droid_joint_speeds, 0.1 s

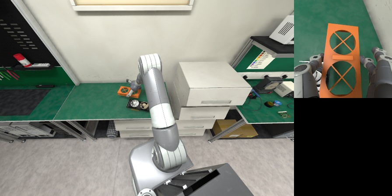R joints 7 50 -4 91 55 42 -41, 757 14 922, 39 43 -81, 81 -58 8, 99, tips 0 -65 176, 30 94 177, 0 58 178, -30 94 177. Torso joints 828. Camera 11 127 1693, 58 -25 -77, -39 -92 0

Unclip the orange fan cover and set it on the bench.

[-0.33, 0.42, -0.33, -0.74, -0.11, 0.29, 0.36, 0.44, 0.000, 0.000, 0.000, 0.000, 0.000, 0.000, 0.000, 0.000, 0.000, 0.000, 0.000, 0.000, -0.001]
